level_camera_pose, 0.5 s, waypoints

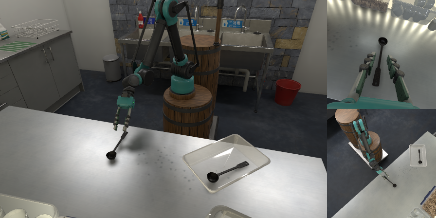R -237 688 893, -16 56 -81, -98 1 20, 36. Camera 770, -2 55 84, 100 3 0
R441672473484556419402501520036

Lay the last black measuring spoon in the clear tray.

R440676468
